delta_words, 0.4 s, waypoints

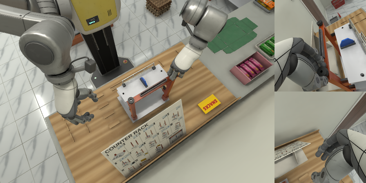R -159 457 134, 29 94 16, -39 27 -88, 37, tips 14 24 134, 26 77 136, 7 78 135, -11 43 71. L 155 568 322, 1 100 0, 65 -1 76, 19, tips 16 -33 134, 26 -69 136, 7 -68 135, -11 -47 60. Base. Camera 1701, -2 92 38, 100 2 0

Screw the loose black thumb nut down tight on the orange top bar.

R left 1 tipaway 0t500500500i500500500m500499500r500500500 L left 1 away 1 tipaway 1 cw 49 close 15t501488497i498507498m500507497r500500500 B500500500
